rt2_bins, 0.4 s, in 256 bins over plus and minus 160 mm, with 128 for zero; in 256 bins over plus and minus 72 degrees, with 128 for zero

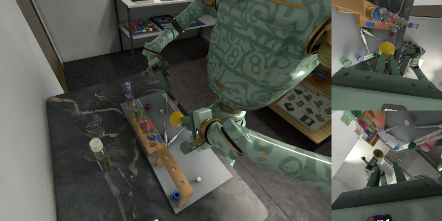R 357 -108 153, 9 95 -29, -62 -17 -76, 36. L 401 104 171, 1 -79 -61, -6 -61 79, 11. Base. Camera 645 369 607, -35 -57 -74, -88 47 6

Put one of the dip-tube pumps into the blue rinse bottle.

0 119 114 111 118 151 112 172 133 149 114 157 126 125 236 128 128 128
